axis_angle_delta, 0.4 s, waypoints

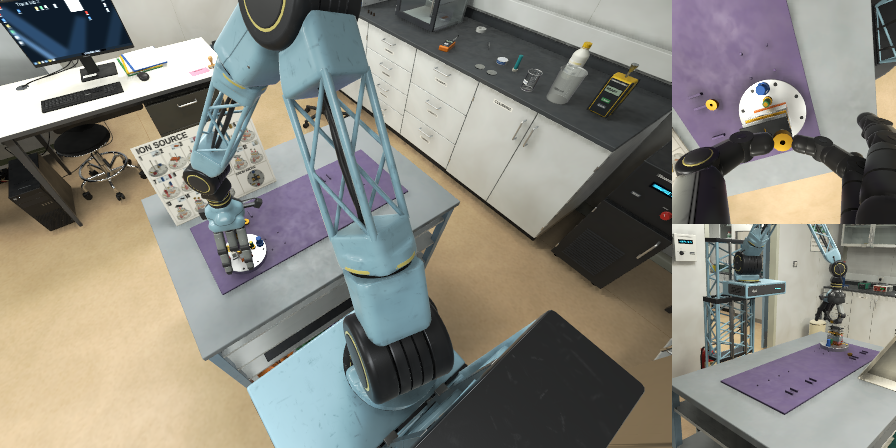R 609 91 140, 0 0 -100, -92 38 0, 20, tips 0 -24 158, 30 102 172, 0 19 160, -30 102 172. Base. Camera 0 160 914, 49 -36 -80, -59 -81 0

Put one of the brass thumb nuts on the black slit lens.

position: 0.0 0.2 -0.9; gripper: 0.5; thumb: 0.0 0.3 -0.1; index: 0.0 0.0 0.0; middle: 0.0 -0.6 -0.3; ring: 0.0 -0.1 0.0
base: 0.0 0.0 0.0
